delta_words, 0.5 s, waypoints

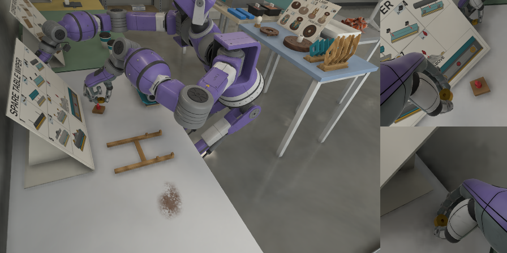R -545 612 880, 0 100 0, -66 0 -75, 19, tips 16 28 124, 23 62 125, 6 62 125, -10 42 57. L -262 544 725, 0 100 0, 99 0 15, 19, tips 14 -27 125, 23 -61 125, 6 -61 125, -10 -43 56. Base. Camera 1428, 8 66 75, 99 -11 0

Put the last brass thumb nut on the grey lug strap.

R right 93 up 21 away 66 ccw 6 close 14t501514496i499494498m500493497r500501498 L right 0 close 15t502488497i499507498m500505498r500501501 B499500500
